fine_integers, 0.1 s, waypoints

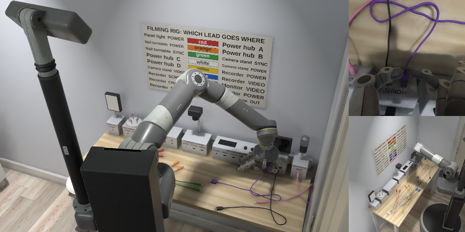R 498 -470 45, 14 -8 -99, 17 98 -5, 14, tips 0 -20 158, 30 124 158, 0 18 160, -30 122 160. Base. Camera -810 -317 1312, 79 16 -59, 16 -99 -6
49840,-46956,4523,2492,29855,-963,1436,0,-2015,15775,3034,12386,15781,0,1750,15972,-3034,12188,15957,0,0,0

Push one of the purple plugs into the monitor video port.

49363,-47006,4976,2481,29873,-959,1702,0,-2229,15755,3034,12506,15725,0,1775,15958,-3034,12452,15689,-44,0,-15
